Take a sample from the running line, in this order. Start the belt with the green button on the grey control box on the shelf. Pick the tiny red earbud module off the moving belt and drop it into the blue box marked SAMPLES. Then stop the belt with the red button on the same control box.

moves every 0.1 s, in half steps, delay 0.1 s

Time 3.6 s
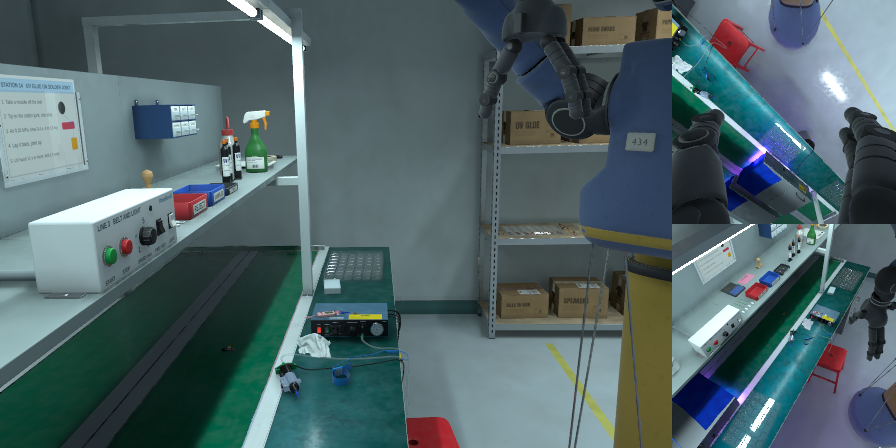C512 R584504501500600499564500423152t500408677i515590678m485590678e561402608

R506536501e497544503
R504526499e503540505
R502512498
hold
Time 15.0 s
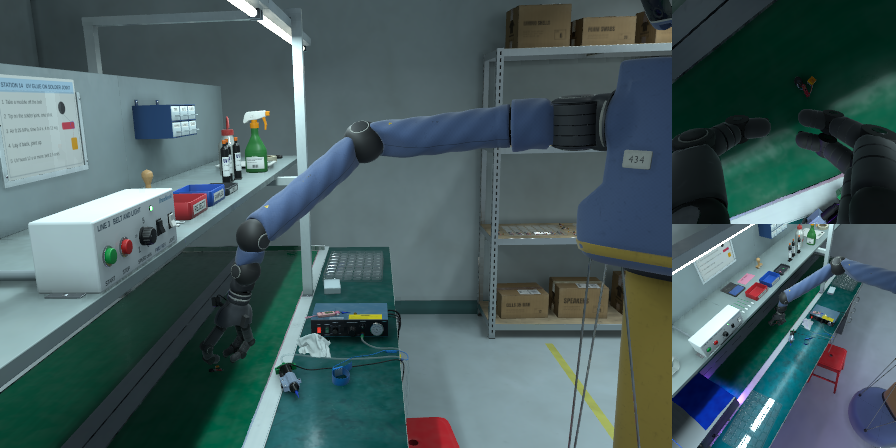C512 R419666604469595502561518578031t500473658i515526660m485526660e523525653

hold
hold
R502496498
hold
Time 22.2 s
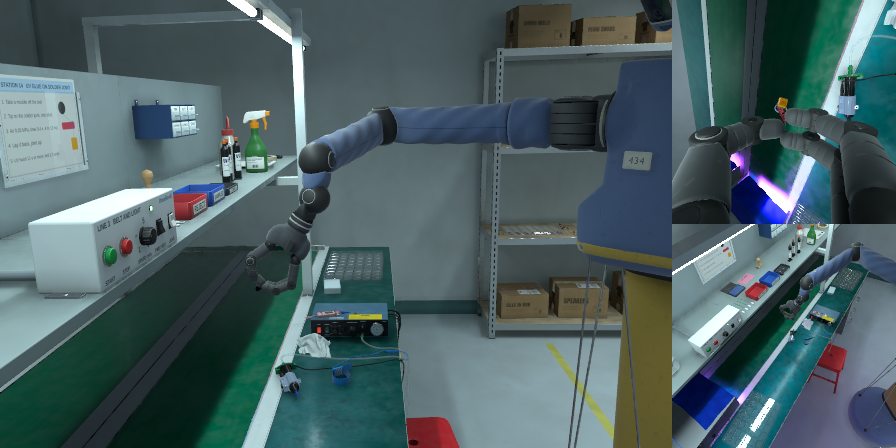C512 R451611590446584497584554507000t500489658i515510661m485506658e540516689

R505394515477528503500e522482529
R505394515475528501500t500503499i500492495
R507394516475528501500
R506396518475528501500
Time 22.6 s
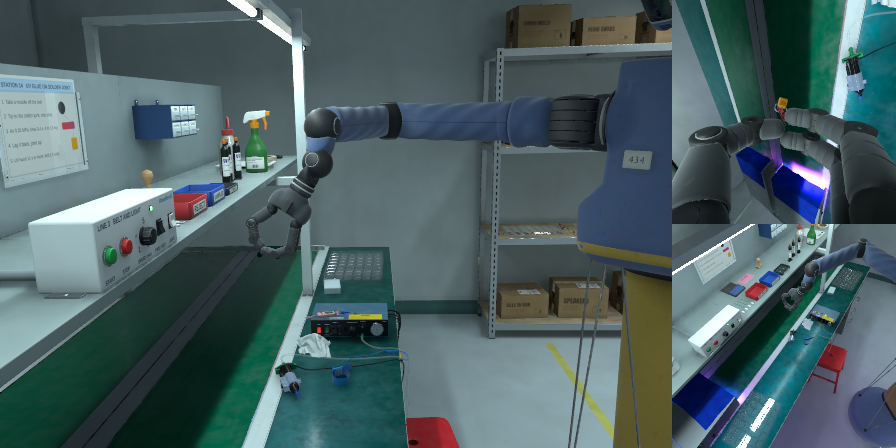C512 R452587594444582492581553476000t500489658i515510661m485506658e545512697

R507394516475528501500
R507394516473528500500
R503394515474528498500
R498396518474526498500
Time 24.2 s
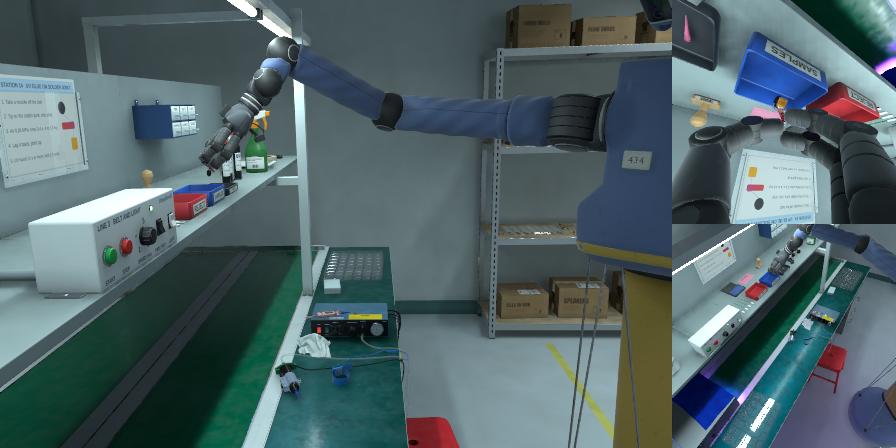C512 R417534609438575477538503408000t500488659i515509660m485506658e546505697

R493498503497504503500
hold
R504496499
hold
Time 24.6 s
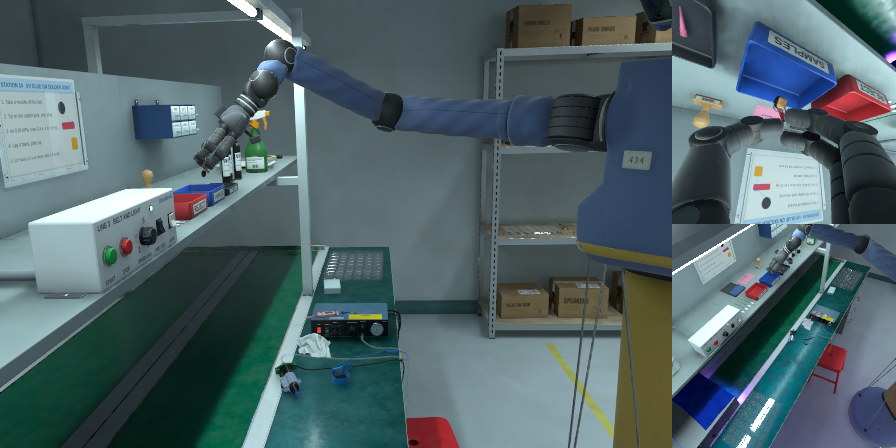C512 R413534610436573476535500406000t500488659i515509660m485506658e545505696

hold
Rt500505497i500494497
R504496499
hold
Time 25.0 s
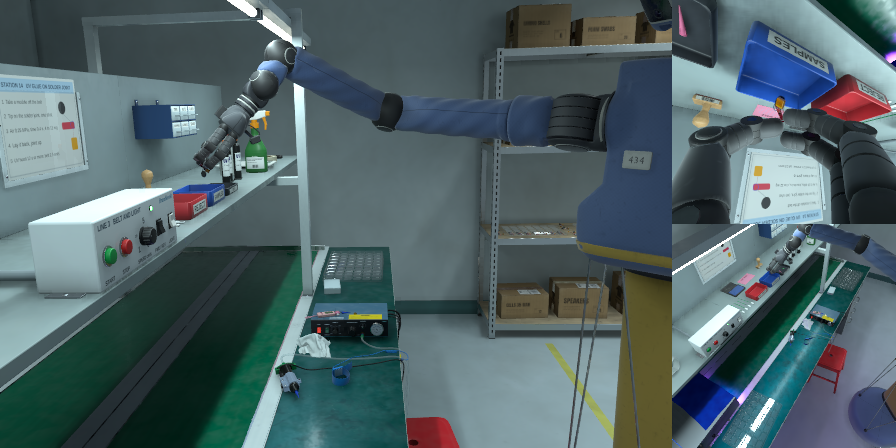C512 R413534610436573476535500406000t500488660i515507658m485506658e545505696

Rt500506496i500497501m500499500
hold
R500498498
R493508496
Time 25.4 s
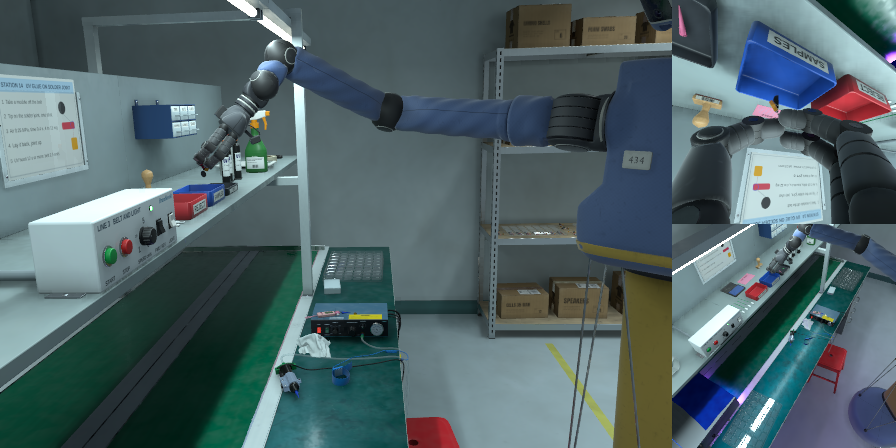C512 R413534610436573476535500406000t500489660i515503656m485506658e545505696

R485518495
R475530493
R471532494
R478524495
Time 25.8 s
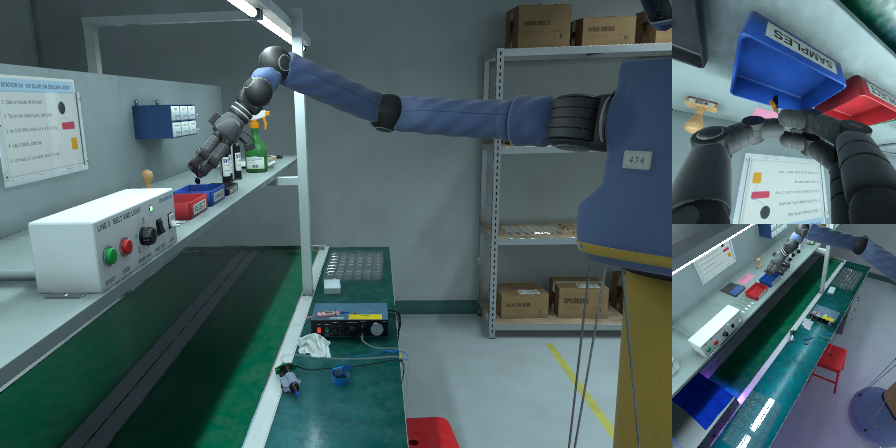C512 R409539609436573477535500406000t500489660i515503656m485506658e544506694

R490512498t500503498i500502503m500501501
R500502498t500499498i500507503m500505501
Rt500493499i500512504m500510502
Rt500491499i500515504m500512501
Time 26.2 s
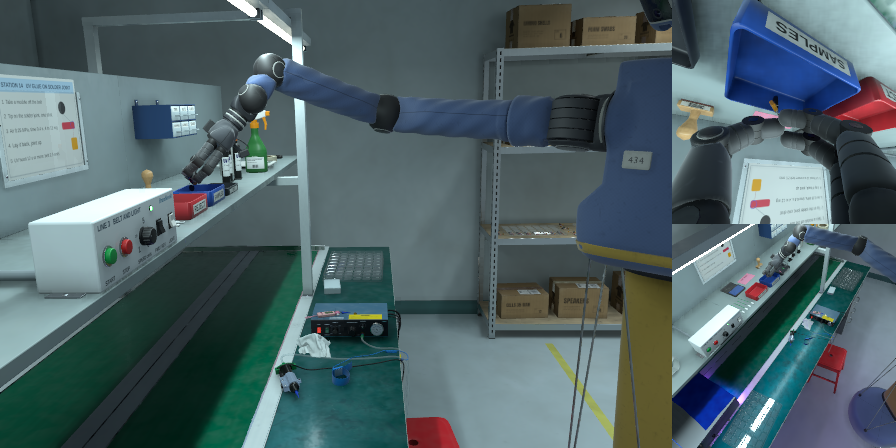C512 R405543609436573477535501406000t500489660i515504656m485508659e543506693

Rt500492499i500513503
Rt500496500i500507501
hold
hold
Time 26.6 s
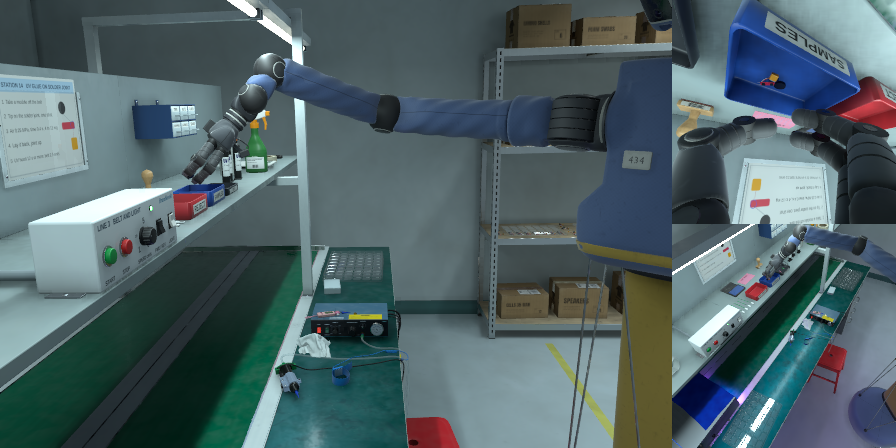C512 R405543609436573477535501406015t500480658i515518660m485518660e543506693

hold
hold
hold
R507484497t500498500i500502500m500502500
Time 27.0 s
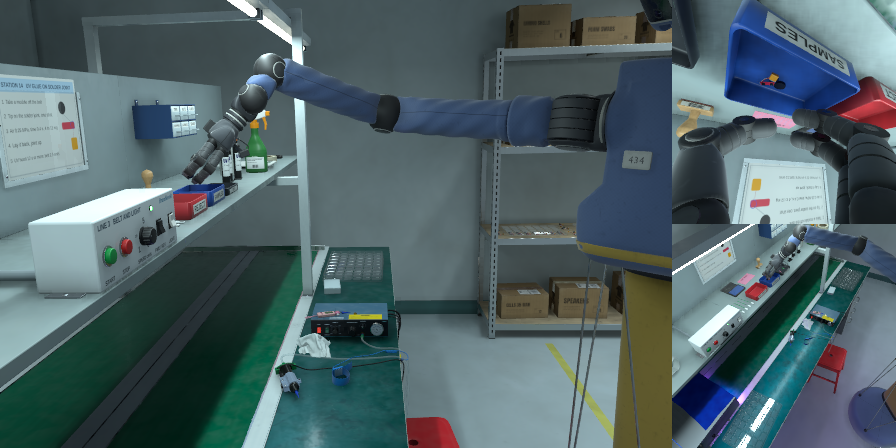C512 R405543609436573477535501406016t500480659i515519660m485519660e543506693

R514468493498498502500t500489501i500510500m500510500
R524442485497498505500t500483503i500518504m500519505
R531424478496498507500t500481510i500525517m500525517e505486505
R545422461497498505500t500473517i500527517m500527517
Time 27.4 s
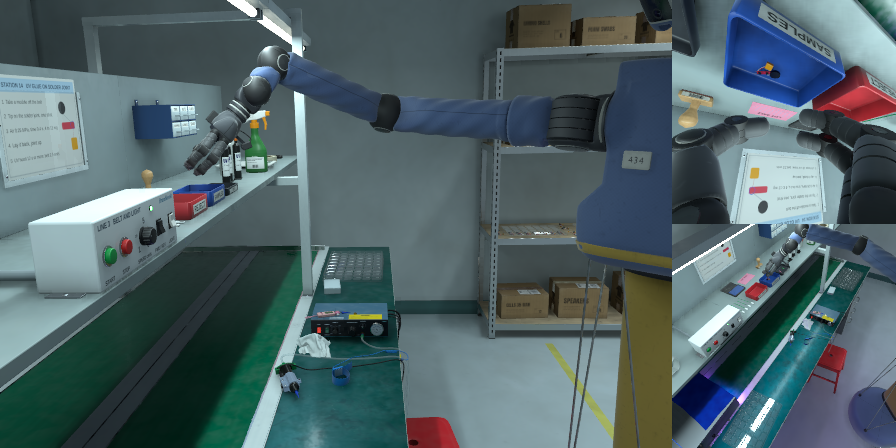C512 R407537607435572475536500407033t500471660i515527661m485527661e543506694

R555430442496498507500t500474514i500521510m500521510
R561456423496498507500t500481508i500515504m500515504
R563478413496498507500i500509501
R564496409496498507500m500505501
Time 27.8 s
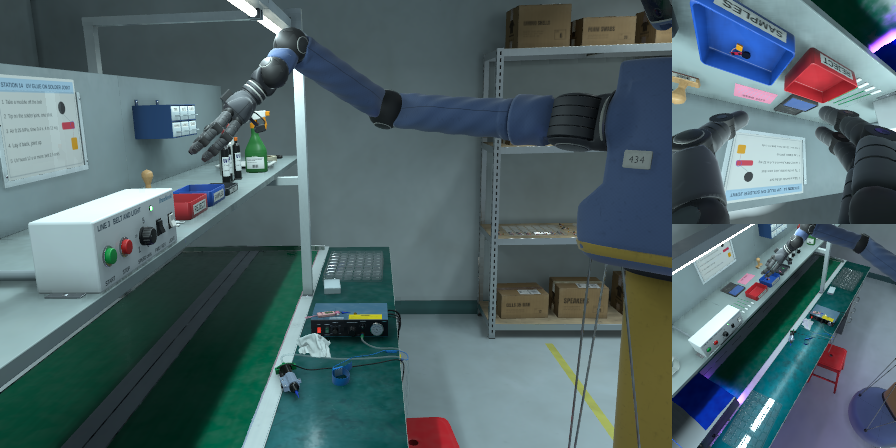C512 R419523593431567472537499407095t500440678i515557678m485557678e544503694

R567502408496498507500
R567506408496496507500e492496488
R567506408496496507500
R565504407496496507500
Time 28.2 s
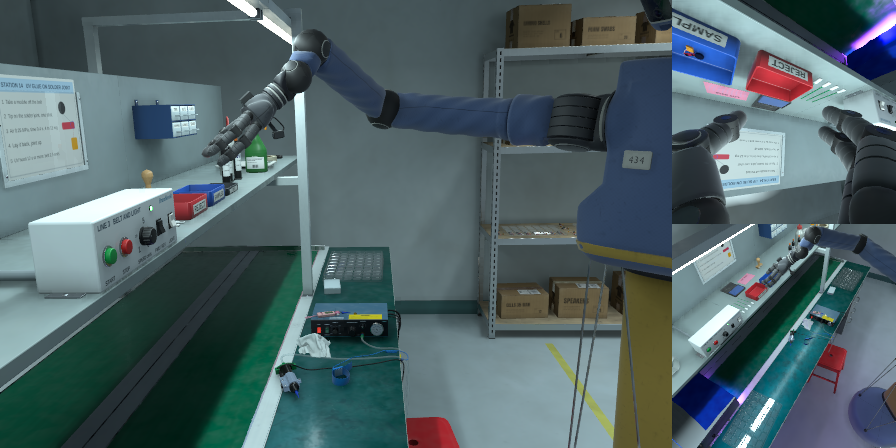C512 R432525574428562470538500408099t500439677i515560678m485560678e542503691

R563506405496498507500
R559508404496498507500
R555508403494496507500
R551508403494496507500e475494456
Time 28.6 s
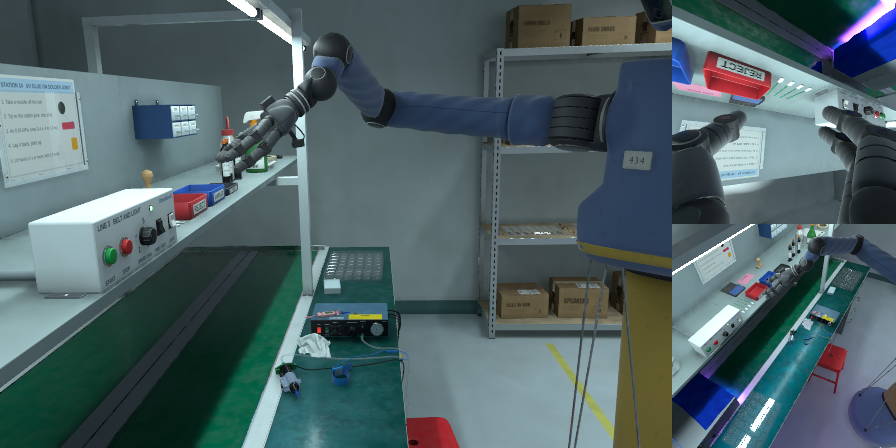C512 R444526553424557467540499408099t500439677i515560678m485560678e537502684

R548508400496498507500e472490447
R544510397496498507500e469490436
R539512394496498507500
R533512395496496509500
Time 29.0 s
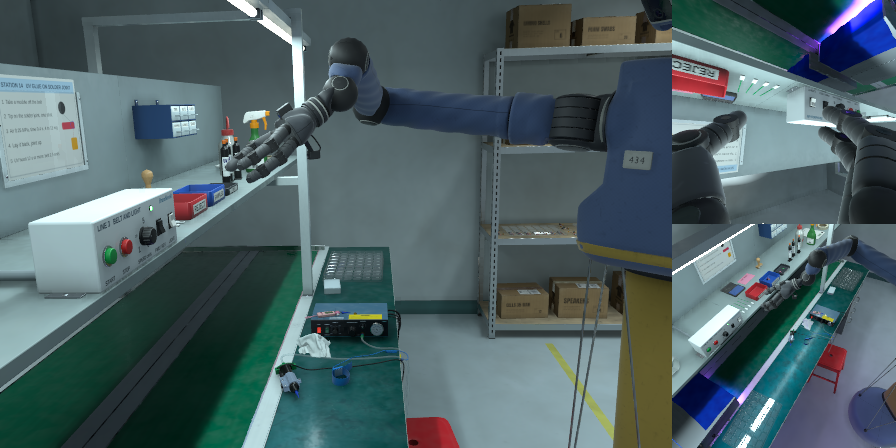C512 R453529532422552464541499409099t500439677i515560678m485560678e531499671

R529512394496496509500
R523514394496498507500
R519514392496498507500e473502416
R515516391496498509500e477502417
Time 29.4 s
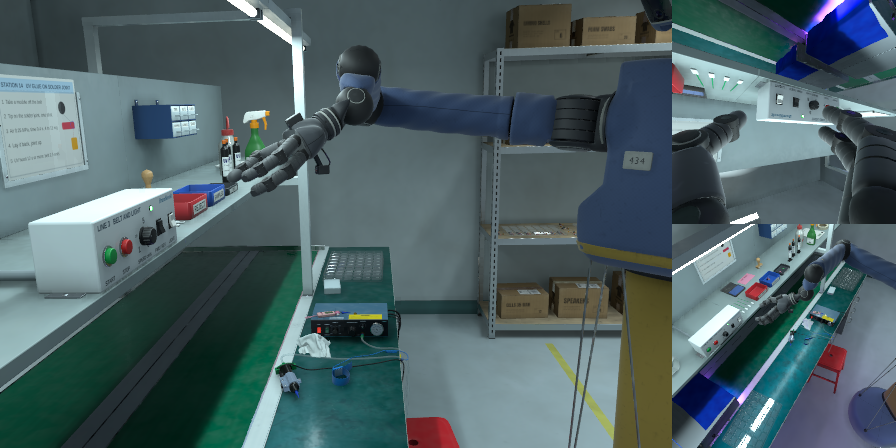C512 R457532509420546462543499410099t500439677i515560678m485560678e524499653

R511514392496498509500e479506416
R509516391496498509500e483514417
R507516391496496509500e483518417
R507516391496496509500e487518417
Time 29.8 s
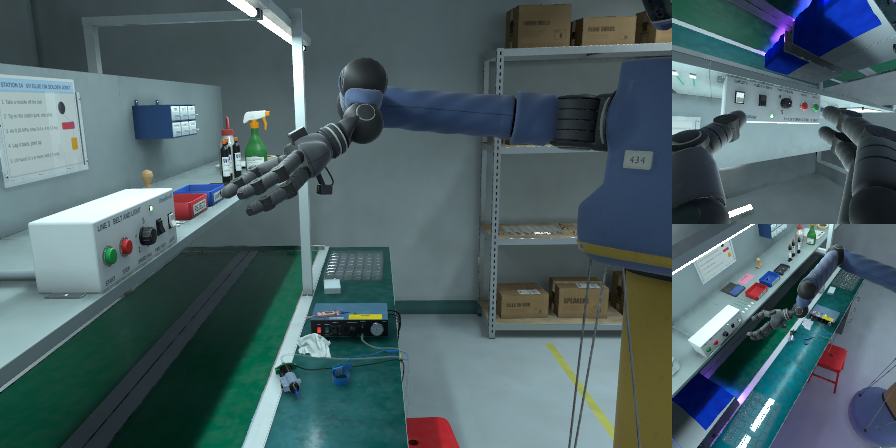C512 R458536486418540460544499410099t500439677i515560678m485560678e519499633

R505514393494498509500e493512419
R505514393494498509500
R505514393496498509500
R500514394496496509500
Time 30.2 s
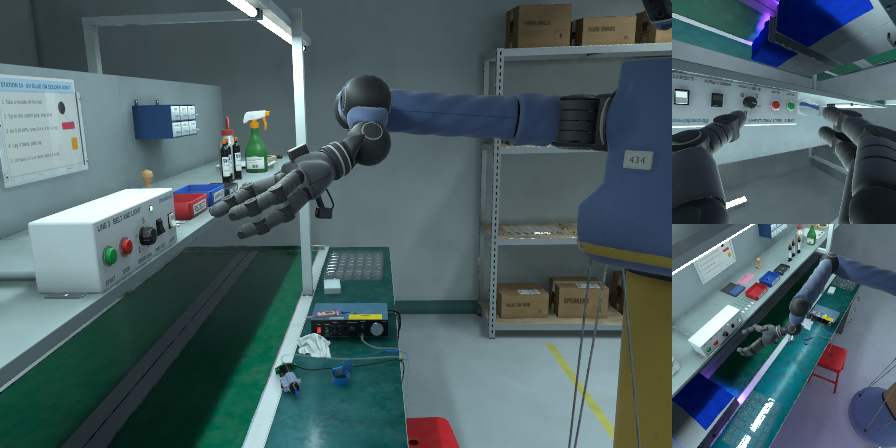C512 R458540463416534458545499411099t500439677i515560678m485560678e517501614

R492516396496496509500e503504419
R464514410e506500426
R440510428497498503500e505502438
R427508460e502502462
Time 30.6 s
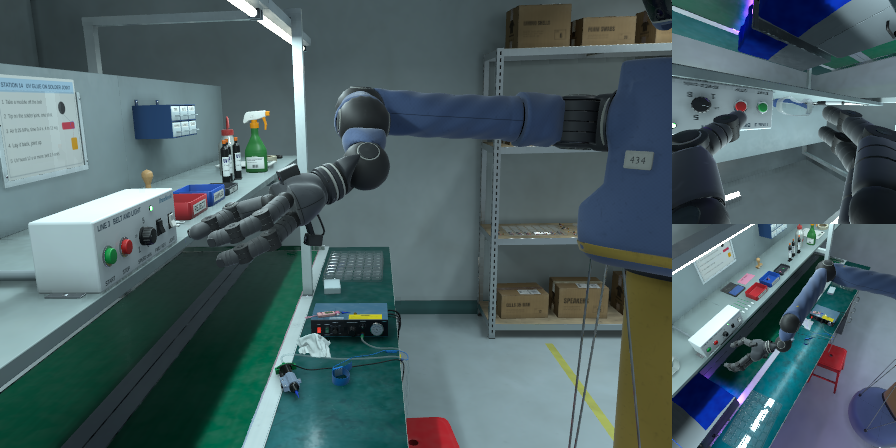C512 R452544442415530456546500411099t500439677i515560678m485560678e517503595

R428502485e502500482
R440498502e501498496
R456494505
R470494506
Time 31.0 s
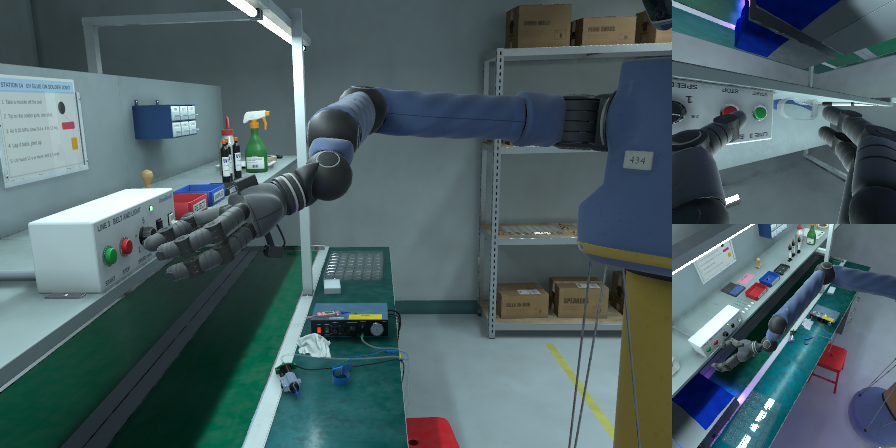C512 R439546438415530456546500411099t500439677i515560678m485560678e518502590

R477496503
R479496502
R481496502
R487496503
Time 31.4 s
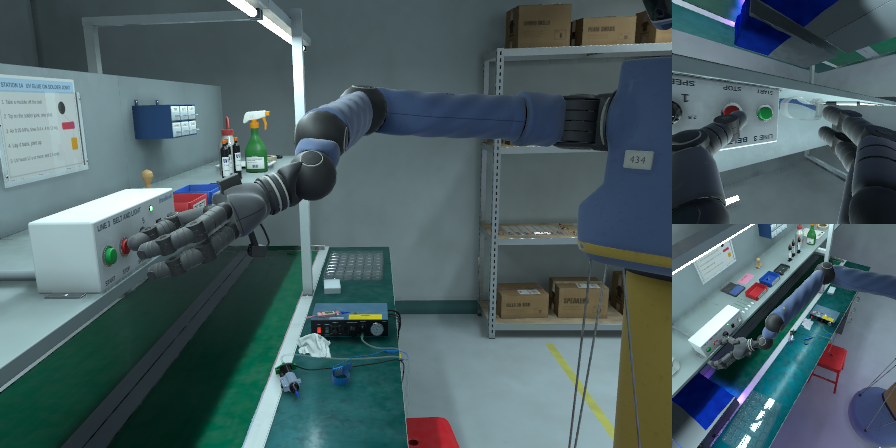C512 R433545438416529455547500412099t500439677i515560678m485560678e518502589

Rt500496500
hold
R495500503t500493500
R498500502
R506496501t500491500
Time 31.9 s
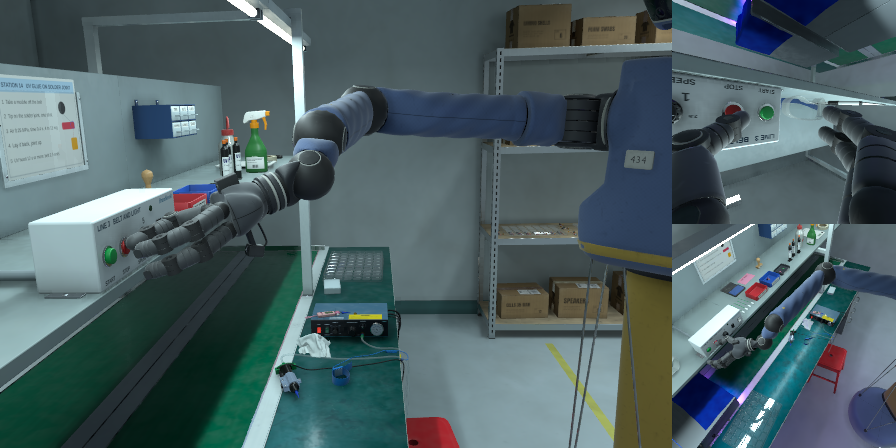C512 R432545439415529456546500411094t500443677i515560678m485560678e518502589

R520494500t500487499i500504500m500504500
R545486499t500478498i500512500m500512500
R568480498t500470496i500520500m500520500e500496502
R589472494t500473498i500522500m500523500e500494498
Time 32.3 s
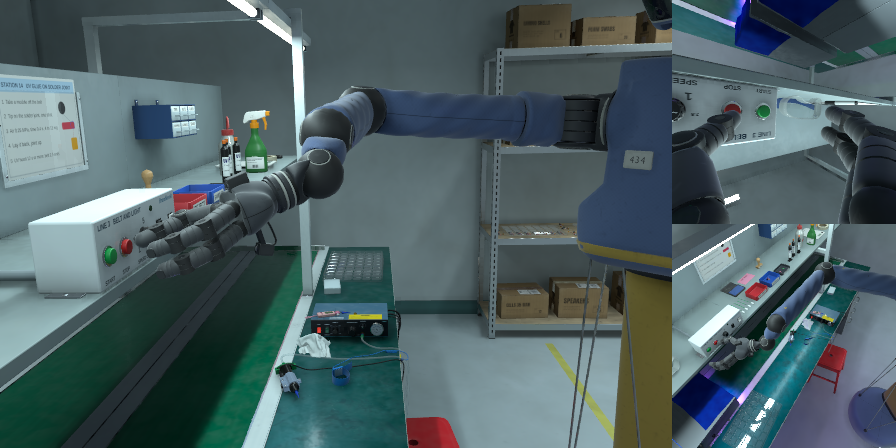C512 R438544438415529455546500411118t500426676i515567678m485567679e518502590

R600472493t500489502i500520499m500520499e500498492
R598474492t500497502
R590478491t500503503i500505500
R573482493t500500501
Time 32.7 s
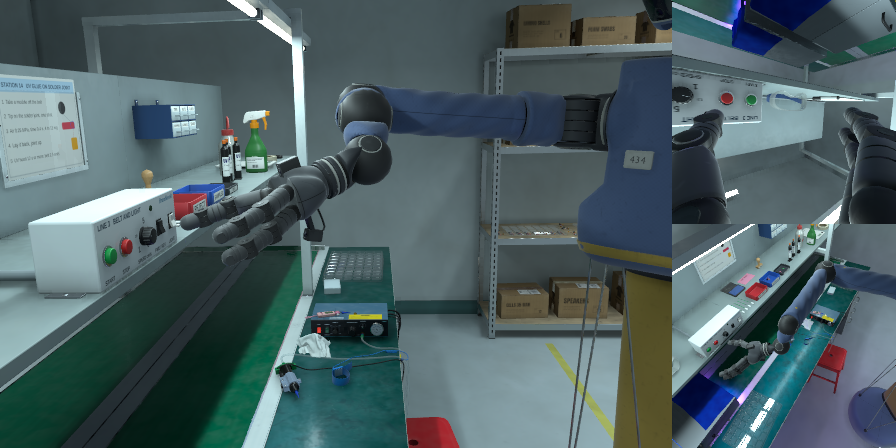C512 R457539437416529455547499412152t500408676i515590678m485590678e518501590

R559484494
R544488497
R529490498
R516494499
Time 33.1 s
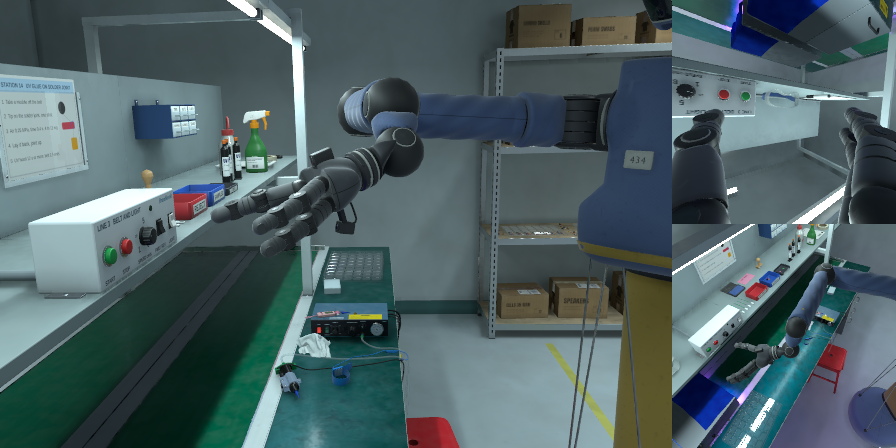C512 R467537436416529455547499412152t500408677i515591678m485591678e519503588

hold
hold
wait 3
R506496499
hold
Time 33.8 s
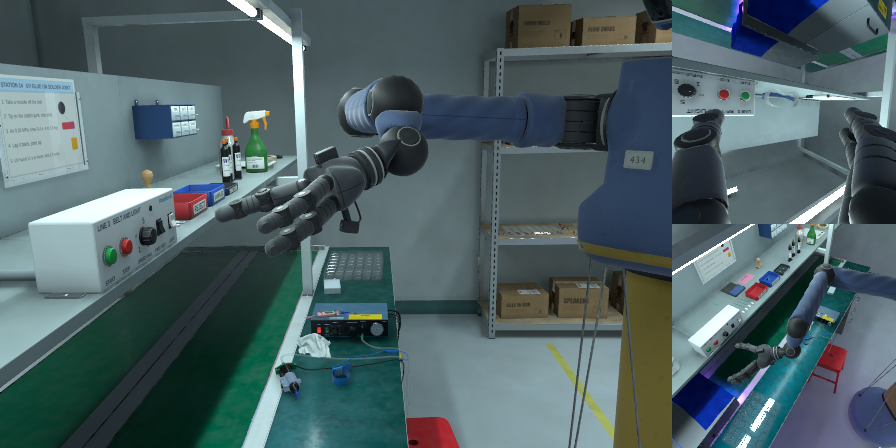C512 R468537436416529455547500412152t500408677i515591678m485591678e519503587

hold
hold
hold
hold
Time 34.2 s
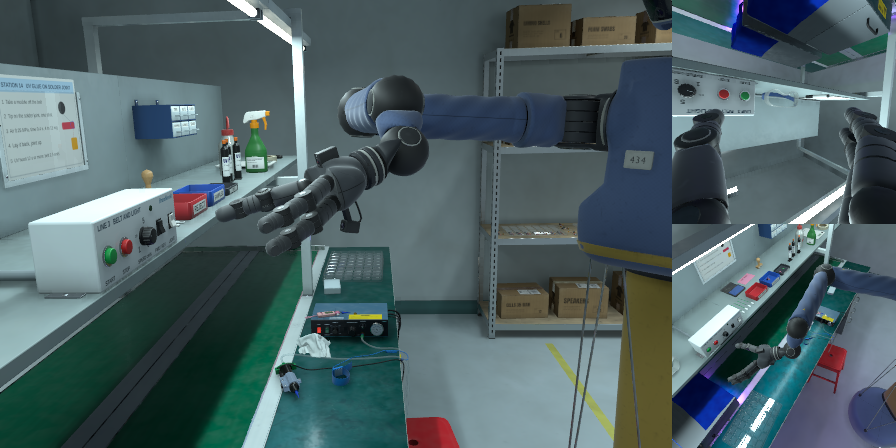C512 R468537436416529455547500412152t500408677i515591678m485591678e519504587

hold
hold
hold
hold
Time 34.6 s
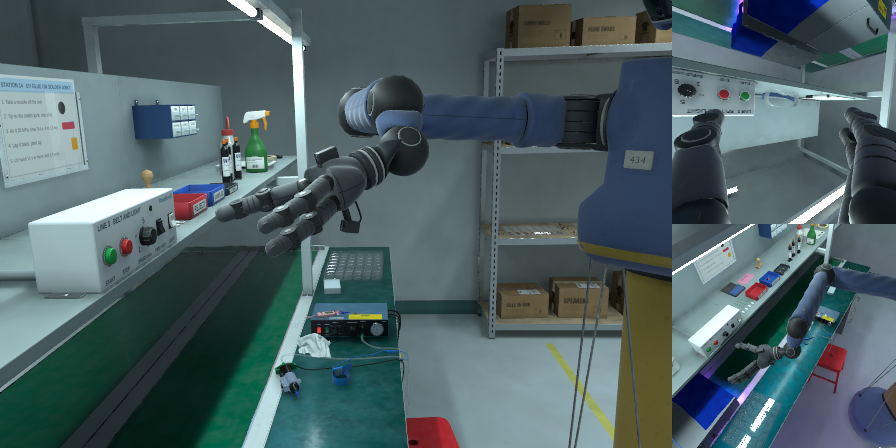C512 R468537436416529455547500412152t500408677i515591678m485591678e519504587

done
